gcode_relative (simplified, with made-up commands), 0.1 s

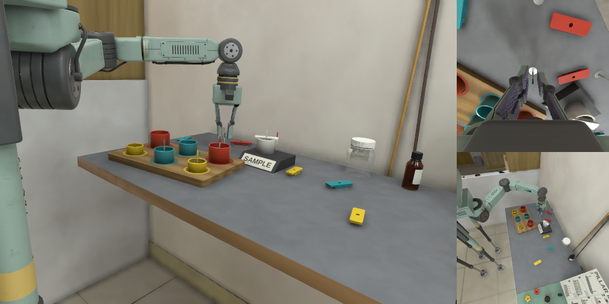R 765 -8 59, 0 0 -100, 63 -78 0, 17. Base. Camera -43 -545 273, 81 52 -27, 55 -83 6

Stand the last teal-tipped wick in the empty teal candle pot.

G91 G1 X0.0 Y0.0 Z0.0 A0.0 B0.0 C0.0 S0.0
